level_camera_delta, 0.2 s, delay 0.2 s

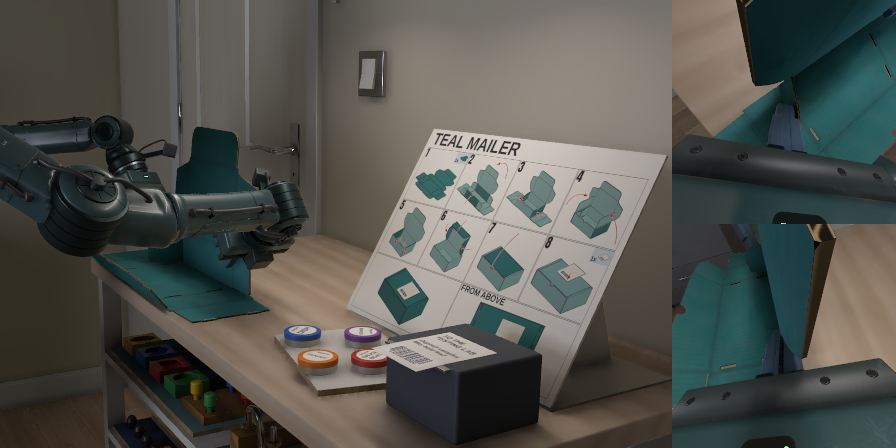R -162 303 1305, -43 52 73, 86 -1 51, 2. L -316 302 1488, 45 85 -26, -27 -15 -95, 0. Base. Camera 1204, 0 18 98, 100 -1 0

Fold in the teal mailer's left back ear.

R501502500500501500498 L518500465512471506501 B500500500
